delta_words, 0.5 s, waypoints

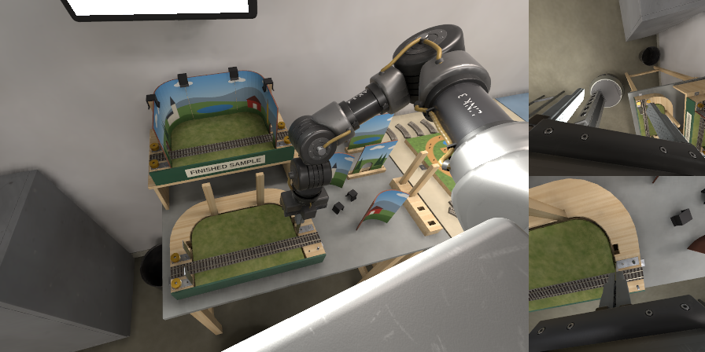R 99 635 344, 0 100 0, 97 0 25, 1. L -478 269 26, 0 100 0, 21 0 98, 110. Base. Head -23 52. Camera 767, 0 79 62, 100 0 0

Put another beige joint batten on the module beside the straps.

R right 1 up 8 tipaway 0 open 15 L right 0 tipaway 0 E500500
